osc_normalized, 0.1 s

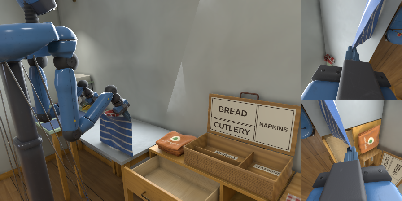R 419 -212 1077, 44 -5 -89, 90 1 44, 2. L 420 154 1077, 44 0 -90, -90 0 -44, 2. Base. Camera -356 -1269 1547, 66 71 -27, 72 -69 -7

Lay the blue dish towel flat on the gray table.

[0.051, -0.004, -0.010, 0.005, -0.012, -0.001, 1.00, 0.055, 0.003, -0.010, 0.000, 0.000, 0.000, 1.00, 0.000, 0.000, 0.000]
